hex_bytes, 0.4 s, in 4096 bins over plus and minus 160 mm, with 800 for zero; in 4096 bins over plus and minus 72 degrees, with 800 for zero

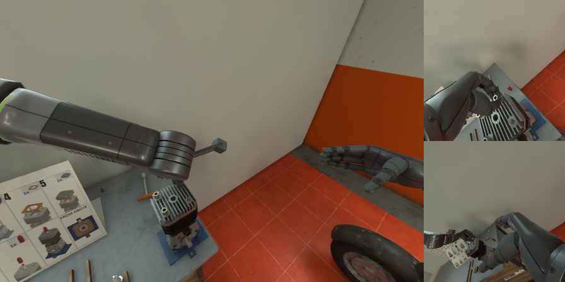R 302 268 252, -97 17 -14, -14 6 99, 96, tips 15 -12 123, 21 106 124, 4 106 125, -13 107 122, -28 104 102. L -99 380 301, 0 100 0, 43 0 -90, 3, tips 15 -37 124, 24 -55 125, 6 -56 126, -10 -43 56, -22 -42 51. Base. Camera 639, 0 61 80, 100 0 0

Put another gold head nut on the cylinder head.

8027FB802800800800000800800800800800800800800800800800800800800800800802829803802885FFF800800800800800800800800800800800800800800800800800800
